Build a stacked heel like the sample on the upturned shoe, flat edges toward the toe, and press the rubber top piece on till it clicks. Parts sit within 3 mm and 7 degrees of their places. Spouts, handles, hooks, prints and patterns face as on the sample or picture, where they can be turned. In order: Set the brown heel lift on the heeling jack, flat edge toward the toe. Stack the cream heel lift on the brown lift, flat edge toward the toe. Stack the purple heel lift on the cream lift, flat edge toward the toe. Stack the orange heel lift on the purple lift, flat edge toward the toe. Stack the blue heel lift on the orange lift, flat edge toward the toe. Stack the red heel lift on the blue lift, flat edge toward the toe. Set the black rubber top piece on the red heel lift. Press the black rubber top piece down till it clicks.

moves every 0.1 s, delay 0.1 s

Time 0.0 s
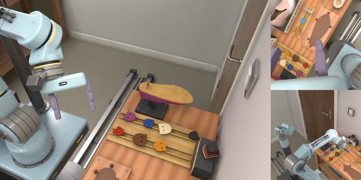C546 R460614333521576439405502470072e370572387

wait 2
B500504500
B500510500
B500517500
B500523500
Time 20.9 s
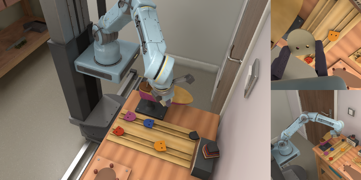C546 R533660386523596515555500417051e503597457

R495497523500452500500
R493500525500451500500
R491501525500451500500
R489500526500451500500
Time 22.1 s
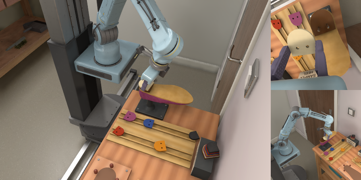C546 R518660415476596513547499588051e491580473

R497507503500492500500
hold
R500500500
hold
R500500501
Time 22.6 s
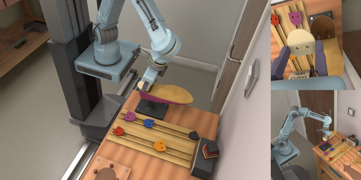C546 R516662416475596510537500593051e490579474

R501500506
R503500512
R505501519
R506503523500501501500
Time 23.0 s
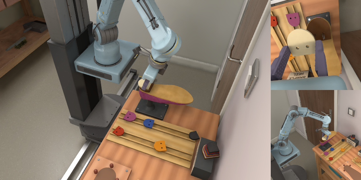C546 R517662420475596510537500593051e490578476

R504503518
R503503510
R501502503
R500501501
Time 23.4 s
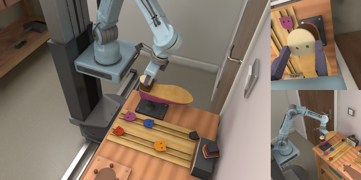C546 R519664426474596511538500592051e490576480

hold
hold
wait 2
R501502500
R501504500
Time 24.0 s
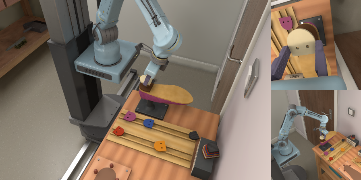C546 R519664426474596511538500592051e490576480

R500505500
R499505500
R500506500
R500506500
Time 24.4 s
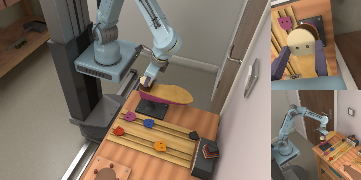C546 R519666426474596511538500593051e490577479

R500506500
R500505500
R500505500
R500505500
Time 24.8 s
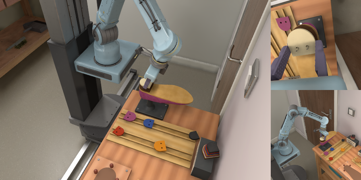C546 R519668426474596511538500592051e491577478

R500505500
R500506500
R500506500
R500506500
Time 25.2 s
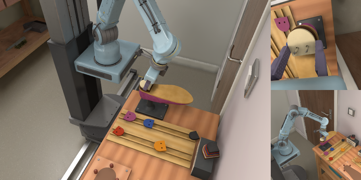C546 R519671426474596511538500592051e492578478

R500505500
R500503500
hold
hold
R500501500500499499510
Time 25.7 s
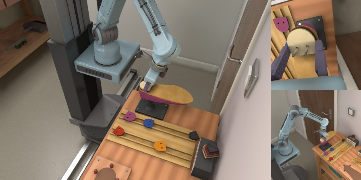C546 R519672426474596511538500592051e492579477

R500501500500499499506
R500501500500500500500
hold
R500497500
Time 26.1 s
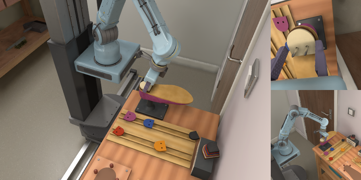C546 R519673427475596510538500593057e492578477

R500491501
R500481501
R500473501
R497474498500500499500
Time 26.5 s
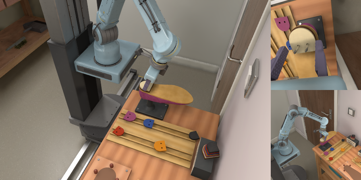C546 R519669427474596510538500593057e491577479

R492483493499501497500
R483493485497502493500
R474500476496503490500
R469508472495503488500
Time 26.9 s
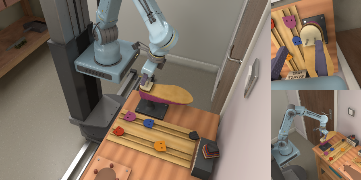C546 R515661423480598508539500592057e486575482

R468518472494503488500
R473528477495503490500
R482538484497502493500
R491545491498501496500
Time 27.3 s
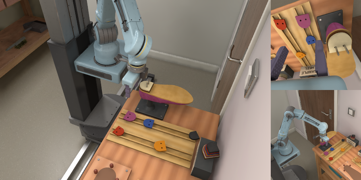C546 R502668412497600502543500590057e479575477

R496549496
R499546499
R500541500
R500531501
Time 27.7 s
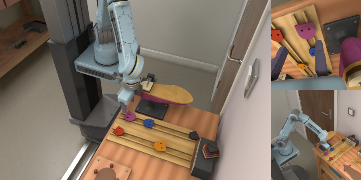C546 R500688409500600500544500590057e481581467

R501520500
R500510500
R500504500
hold
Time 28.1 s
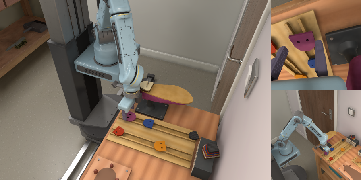C546 R500698410500600500544500590057e483585461

hold
hold
R499502499
R499504498500499500500
R500508498
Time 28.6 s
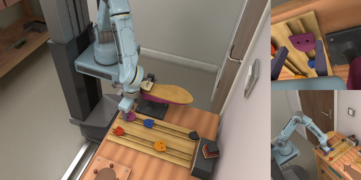C546 R500698410500600500544500590057e483585461

R500510499
R500509500
R500506500500500500483
hold
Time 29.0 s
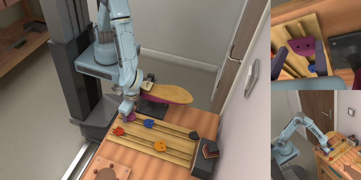C546 R499702409500600500543500590057e483587458

hold
hold
R500499500
R500493500
